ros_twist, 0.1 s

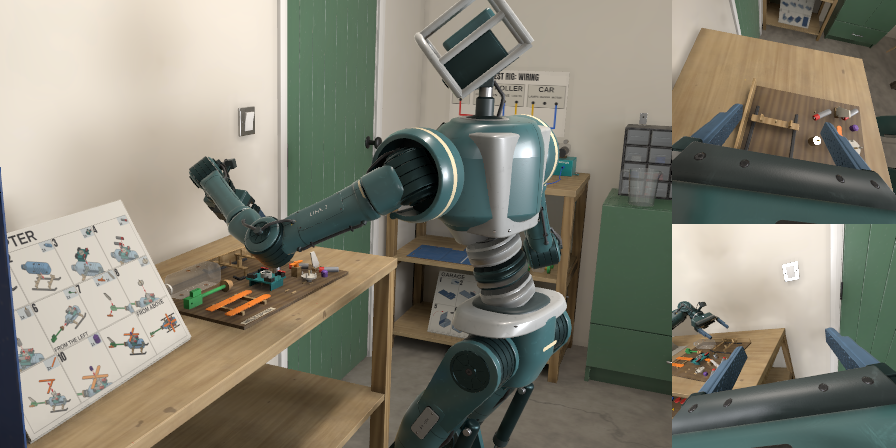R 394 -407 1114, 86 50 -7, 50 -86 3, 110. L 587 158 990, 12 -70 -70, -99 -17 0, 110. Base. Camera -734 1358 1423, 63 -74 -24, -76 -65 2

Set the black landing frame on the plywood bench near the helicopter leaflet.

right_twist: {linear: {x: 0.000, y: 0.000, z: 0.000}, angular: {x: 0.00, y: 0.00, z: 0.00}}
right_gripper: {position: 0.110}
left_twist: {linear: {x: 0.020, y: 0.022, z: -0.077}, angular: {x: 0.00, y: 0.00, z: 0.04}}
left_gripper: {position: 0.085}
cmd_vel: {linear: {x: 0.000, y: 0.000}, angular: {z: 0.00}}
